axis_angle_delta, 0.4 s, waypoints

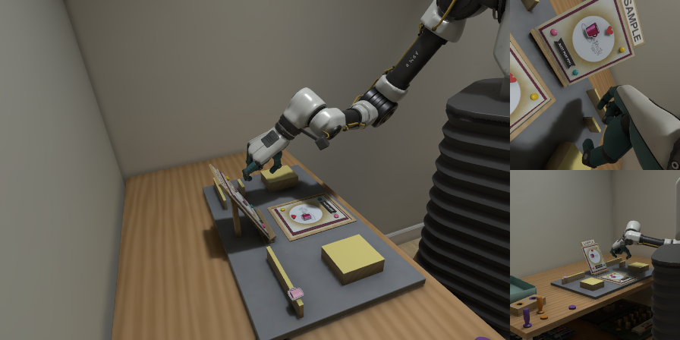R 437 -475 90, -7 -40 -91, 98 -21 2, 37, tips 15 11 113, 15 83 115, 6 44 74, -10 40 66, -21 39 59. Base. Camera 917 70 484, -57 -68 -46, -73 68 -9

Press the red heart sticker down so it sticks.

position: -0.1 0.0 0.1; rotation: 0.95 -0.28 0.09 0.4; gripper: 3.9; thumb: -0.1 0.1 0.0; index: 0.0 0.0 0.0; middle: 0.0 0.0 0.0; ring: 0.0 0.0 0.0; little: 0.0 0.0 0.0
base: 0.0 0.0 0.0
